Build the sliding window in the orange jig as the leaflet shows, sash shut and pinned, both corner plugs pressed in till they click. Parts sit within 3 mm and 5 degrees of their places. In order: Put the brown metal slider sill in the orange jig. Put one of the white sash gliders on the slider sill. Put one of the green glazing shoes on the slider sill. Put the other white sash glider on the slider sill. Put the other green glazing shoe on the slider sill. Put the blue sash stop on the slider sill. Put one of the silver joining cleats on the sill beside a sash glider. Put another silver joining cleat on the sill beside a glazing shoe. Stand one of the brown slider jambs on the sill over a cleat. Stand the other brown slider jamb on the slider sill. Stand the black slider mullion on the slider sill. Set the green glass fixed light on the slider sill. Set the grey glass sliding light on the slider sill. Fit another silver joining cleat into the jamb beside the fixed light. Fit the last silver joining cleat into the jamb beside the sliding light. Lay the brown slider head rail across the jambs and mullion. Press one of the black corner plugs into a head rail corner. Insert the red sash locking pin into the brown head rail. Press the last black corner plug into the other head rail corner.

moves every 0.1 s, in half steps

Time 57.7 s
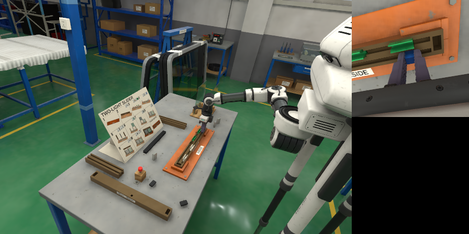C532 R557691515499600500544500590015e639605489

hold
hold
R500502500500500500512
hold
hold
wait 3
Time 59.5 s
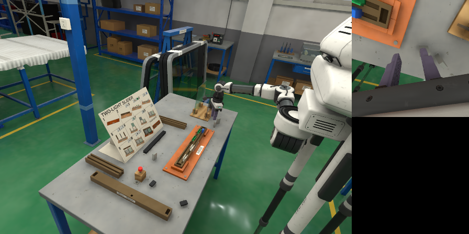C532 R577678541499600500482500598035e647603486

R569498587500436500500
R568504585500436500500
R556518570500448500500
R538532546501464498500
R519538523501482498500
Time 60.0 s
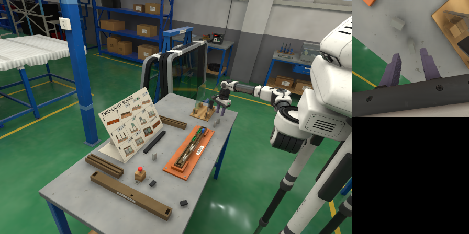C532 R591682558499600499442500581035e645609487

R508528510
R501514503
hold
R498502499500498500500
R500500500
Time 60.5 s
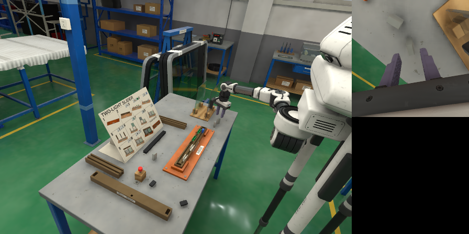C532 R591685559499600500440500580035e645611488

R500500500500500500500
R500506500
R500518500
R500530500
R500536500
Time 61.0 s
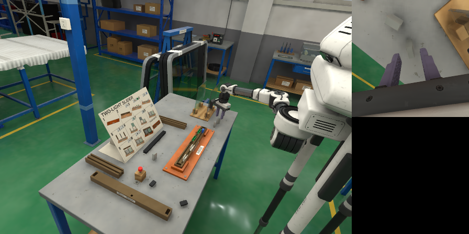C532 R591689559499600500441500581035e644612488

R500536500
R500534500
R500524500
hold
hold
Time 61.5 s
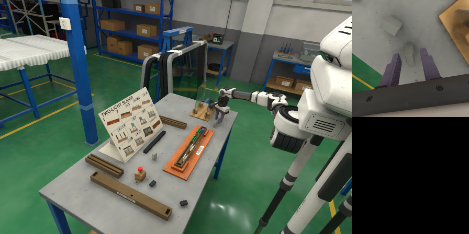C532 R591695559499600500441500581035e643616488

hold
R500500500500500500465
hold
hold
hold
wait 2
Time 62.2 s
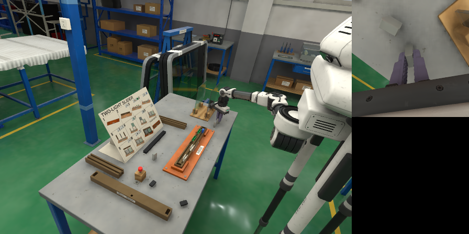C532 R591695559499600500441500581012e643616488

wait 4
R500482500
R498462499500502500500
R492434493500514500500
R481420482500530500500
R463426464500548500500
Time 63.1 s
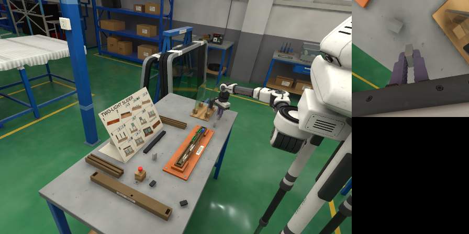C532 R589683558499600500449499586012e645610487

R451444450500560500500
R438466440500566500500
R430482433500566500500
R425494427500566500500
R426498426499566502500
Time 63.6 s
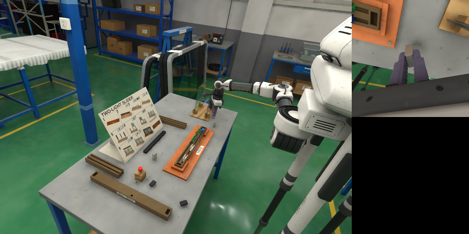C532 R574675542500600501502499600012e645601487

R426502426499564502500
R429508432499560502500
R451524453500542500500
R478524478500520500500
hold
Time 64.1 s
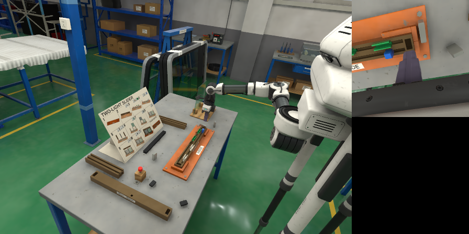C532 R560679528500600500543500590000e639600489

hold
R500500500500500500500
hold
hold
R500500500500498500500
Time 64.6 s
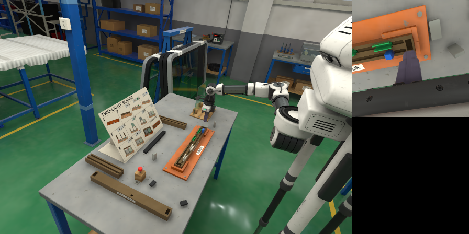C532 R560679528499600500543500590000e639600489

R501500505500486500500
R503502511500470500540
R504506516500452500540
R507508520500440500540
R507510523500436500540
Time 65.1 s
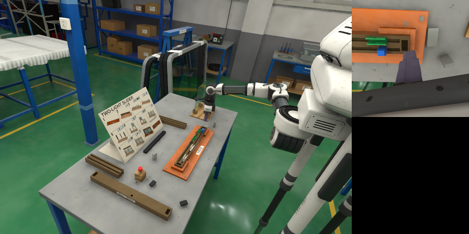C532 R561680531499600500514500599003e639602489

R507510523500434500540
R507512523500434500540
R507512523500432500537
R506512525501432498500
R505512524501432498500
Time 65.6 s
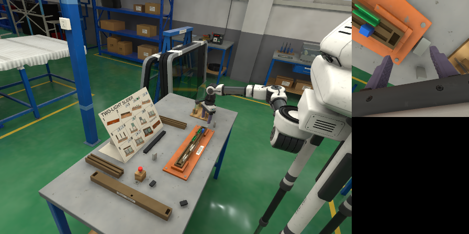C532 R562682537499600500456499590069e638606489

R507514523500434500500
R507516523498434499500
R507520523500434500500
R505524519500438500500
R506530517500452500500
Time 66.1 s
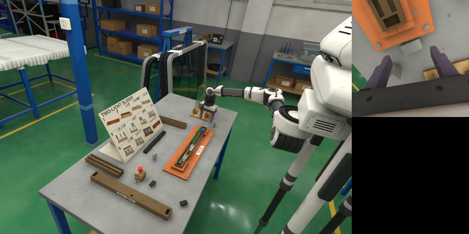C532 R564687543499600500414499551069e636610490

R503534511500468500500
R501530505500484500500
R501518503500494500500
R500508500
hold
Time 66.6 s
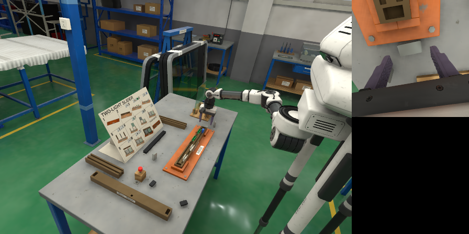C532 R565693544499600499407499538069e634613491

hold
hold
R500516500
R500532500
R500540500
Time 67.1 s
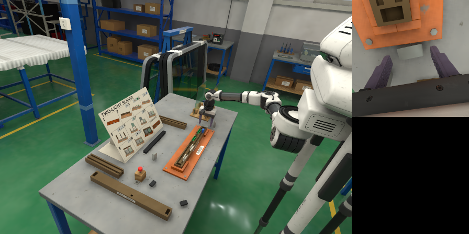C532 R565697544499600499407499538069e634615491

R499536502
R500522500
hold
R502500501
R502500501500500500460
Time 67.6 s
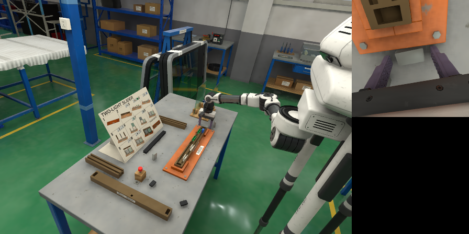C532 R565701545499600499407499538069e633618491

R500500500500500500460
R498500499500500500460
hold
R500500500500500500460
R500500500500500500490
R500500500500500500490
R500500500500500500490
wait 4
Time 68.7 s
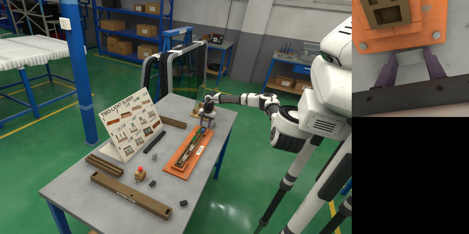C532 R564701544499600499407499538046e633618491

R500484500
R504466498500496500500
R510444487500484500500
R518434473500468500500
R529436459500452500500
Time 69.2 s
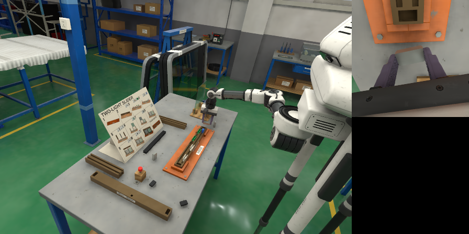C532 R566691542499600500404499527046e638612490

R536452447498444499500e563474479
R541472438498438499500e565484476
R545488436498436499500
R545504436500436500500
R542518437497438501500
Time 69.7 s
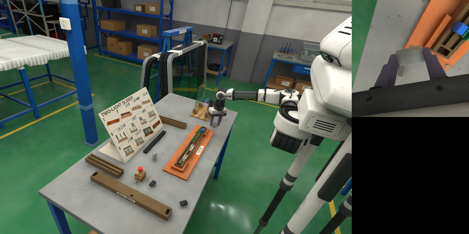C532 R578685525499600500405499469046e654607483

R540538440497440501500
R535552449498446499500
R523556465500462500500
R512550484500480500500
R506536494
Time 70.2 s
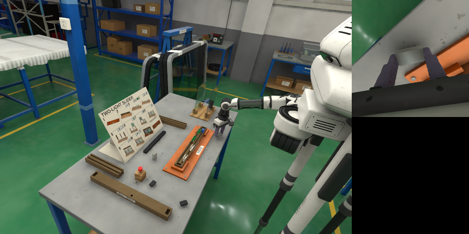C532 R584697516499600499421499438046e662611479

R500520500
R500508500
hold
hold
hold
R500504500
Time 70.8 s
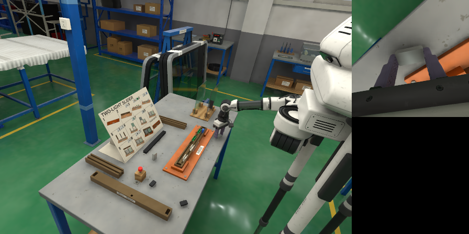C532 R584699516499600499421499439046e662612479

R500508500
R500510500
R500510500
hold
hold
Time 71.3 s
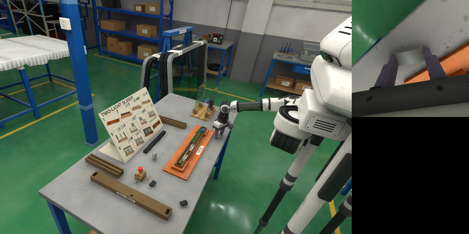C532 R584701516500600499421499439046e662613479

hold
R500500500500500500513
hold
hold
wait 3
R500492500
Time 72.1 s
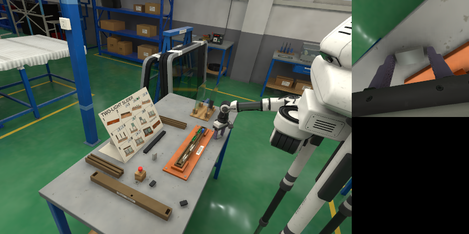C532 R584701516499600499421499439059e662613479

R500476500
R500458500498504499488
R502446501495514497500
R504448500488528493500
R509462501481544489500
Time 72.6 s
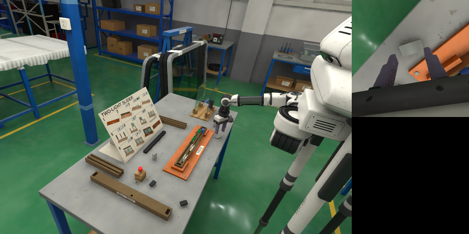C532 R585690516502600494413499450047e662608479

R510478499475554487500
R508486498472556488500
R505488499472556493500
R505490499472558497500
R504492498470558499500
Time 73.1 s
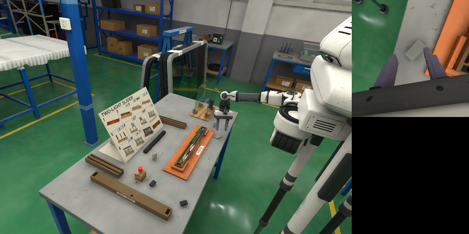C532 R587686515499595468400499499047e657609482

R502494497469558500500
R500494500472558504500
R500496500473558507500
R499496502473556510500
R498498503474556512500
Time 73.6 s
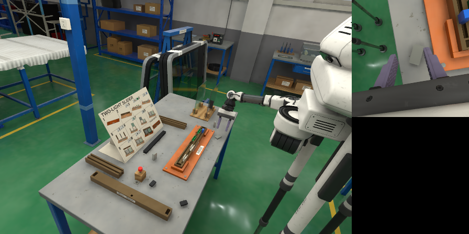C532 R587685516474583452412500548047e661615480

R497502505476556516500
R497506505478556517500
R499514506483548518500
R499526506488532512500
R498532503496518507500
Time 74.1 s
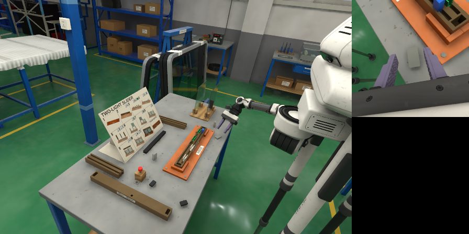C532 R586688517445571455437500578047e670626472

R497524501498508503500
R500514500
hold
hold
hold
R501516498
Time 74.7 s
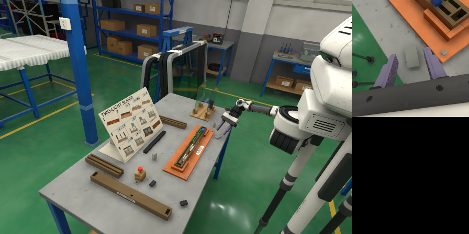C532 R586691517443570456439500579047e670628471

R503532499500498500500
R500540500
R499536502
R500524500
hold
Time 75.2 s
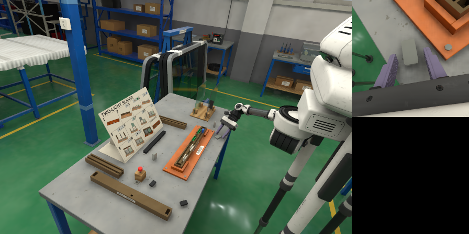C532 R586699517444570456438500579047e668633472

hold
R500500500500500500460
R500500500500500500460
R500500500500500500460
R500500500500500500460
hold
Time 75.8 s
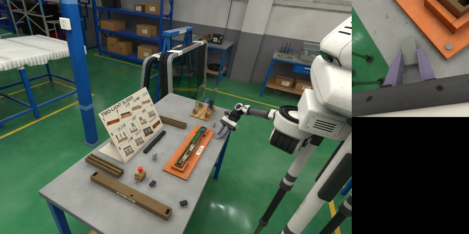C532 R586699517444570456438500579024e668633472

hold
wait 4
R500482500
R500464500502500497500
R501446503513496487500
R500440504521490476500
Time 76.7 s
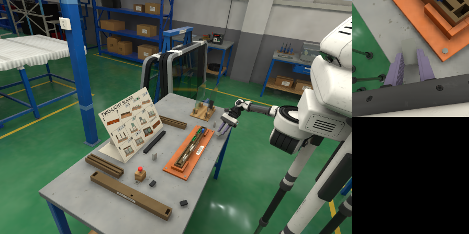C532 R586691518449576459437499578024e670628472

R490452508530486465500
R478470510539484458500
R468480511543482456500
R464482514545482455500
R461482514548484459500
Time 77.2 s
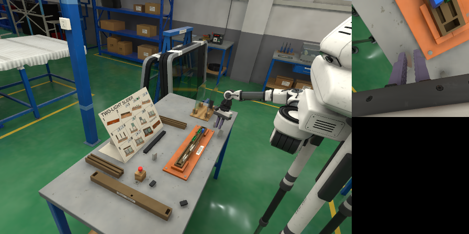C532 R580685520486598485426500567007e661604479

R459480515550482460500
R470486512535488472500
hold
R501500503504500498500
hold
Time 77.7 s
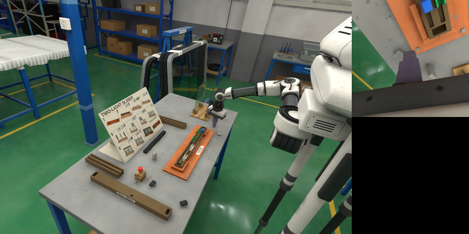C532 R575683522503600505421499562000e650592483

hold
R507500500509492493500
R517502503519482488540
R526504504530470481540
R530506504538462479540e498468492
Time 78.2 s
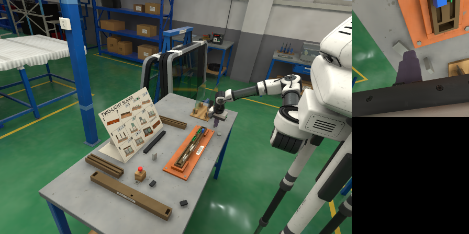C532 R579683522511597522413499549000e649588482

R532506505544458477540e514494492
R534508506549458480540e522502490
R531510507551458484535e522504490
R525514505549458487500e523512493
R517524503539466493500e520526498
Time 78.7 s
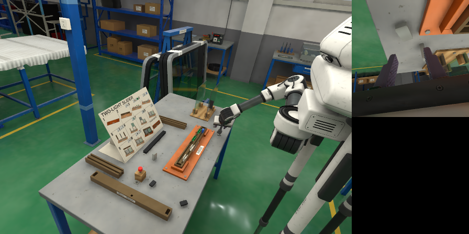C532 R587686524508577563401499514047e654587480

R513534501527478497500e515536502
R506530501514488499500e507532504
R502520501
hold
R500504500
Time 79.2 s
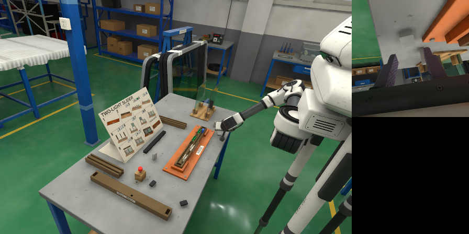C532 R588692524504571570400499506047e656593481

hold
hold
R500516500
R498534499
R498544499
R500538500
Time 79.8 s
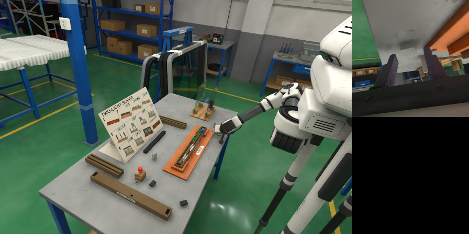C532 R587697524504571570400499506047e655598482

R503524499
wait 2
R500500500500500500460
R500500500498500499460
R500500500498500499460
hold
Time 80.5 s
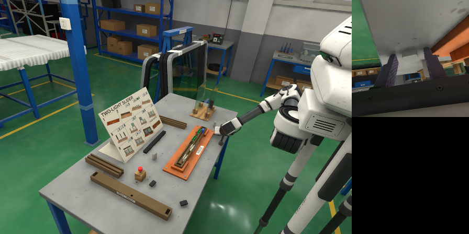C532 R588701524504572570400499506046e654600483

hold
R500500500500500500469
hold
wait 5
R500490500
R500480500
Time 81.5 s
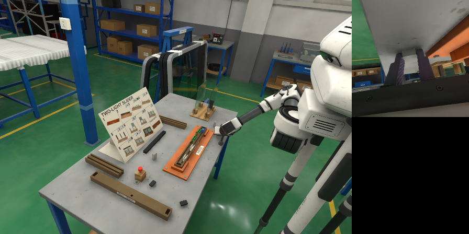C532 R588700524504572570400499506024e654600483

R500476500
R500480500
R500488500
hold
hold
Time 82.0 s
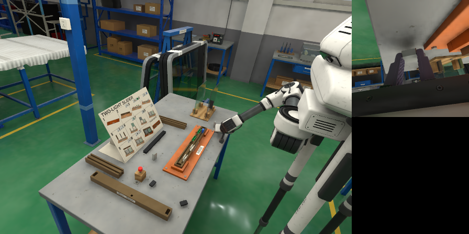C532 R588696524504572570400499506024e655596482

hold
R497484498
R492466490496502500500
R476454470483506501500
R457452447470508503500e481456496
R441454430460510504500e491486499
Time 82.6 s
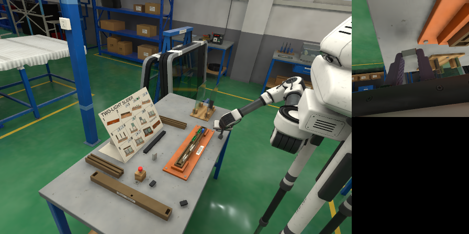C532 R583688518505579562400499510024e653589481

R434458419455512506500e485500505
R429464412452512506500e477504512
R426470409449512507500
R423476406448512509500
R422480405450512510500
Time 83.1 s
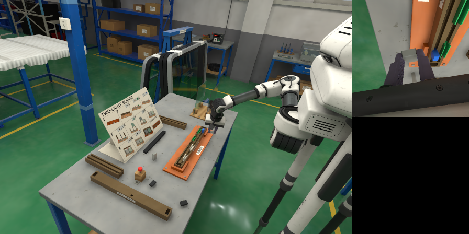C532 R565679496505597524402500520024e647589484

R422486405452512511500
R420492404451514513500
R420496404451514513500
R420498404451512515500
R420498404453512516500
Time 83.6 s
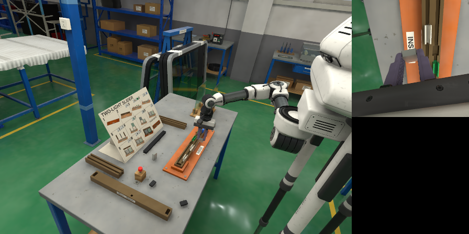C532 R545676472494598482405500531024e637601489

R419496405453512516500
R417496404453512516500
R418496407454512519500
R421502409456512520500
R426508417458512519500
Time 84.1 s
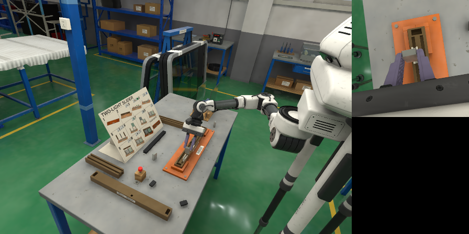C532 R525675448477581447409501540024e628621491

R443522436469508514500
R463532460480506509500
R483530481
R496520495
R502510501500500500500
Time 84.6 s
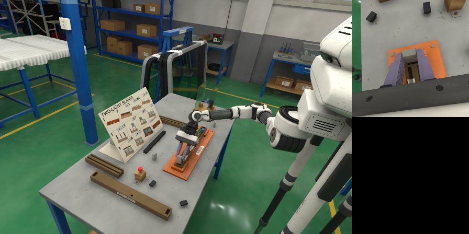C532 R516681438469570436410501544024e624633490

hold
R500500500
hold
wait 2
R502498501
hold
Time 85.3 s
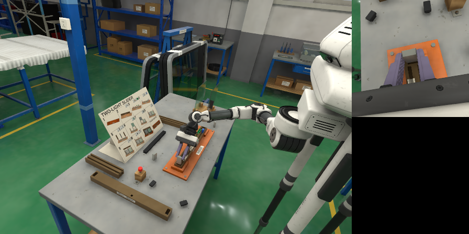C532 R516682438469570436410501544024e624634489

hold
hold
R500508500
R502514501
R502522501
R499524502
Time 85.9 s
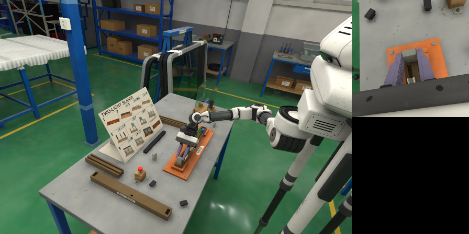C532 R517684439469570436410501544024e624635489

R500528500
R500526500
R500516500
hold
hold
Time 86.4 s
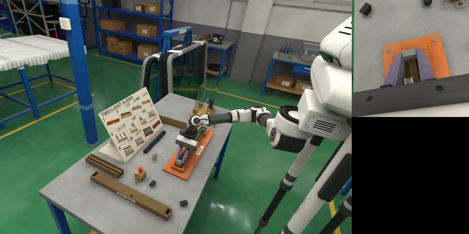C532 R516688439469570435410501544024e624637488

R500502500500500500512
hold
hold
hold
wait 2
R500490500
